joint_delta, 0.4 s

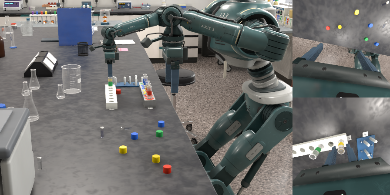R joints 88 45 -101 67 -86 78 -159, 562 -347 83, -1 0 -100, 0 -100 0, 31. L joints 106 83 -90 101 95 -105 18, 387 458 253, 0 -1 -100, -1 -100 1, 110. Torso joints 296. Base. Camera 600 1770 613, -10 -95 -29, -99 10 0

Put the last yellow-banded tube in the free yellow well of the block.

R500500500500500500500480 B500500500
